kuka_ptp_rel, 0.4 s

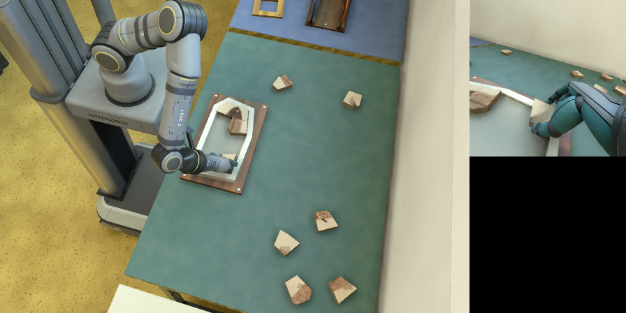R joints 0 49 -49 124 -78 -77 78, 392 -127 61, 4 55 -83, 100 -7 0, 26, tips 13 11 104, 12 63 105, 5 37 53. Torso joints 569. Base. Camera 561 -627 1025, -13 47 -87, 96 27 0

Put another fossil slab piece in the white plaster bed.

PTP_REL {A1 0.39, A2 1.10, A3 0.82, A4 -0.45, A5 0.53, A6 0.28, A7 -0.32}
GRIP(10.8)
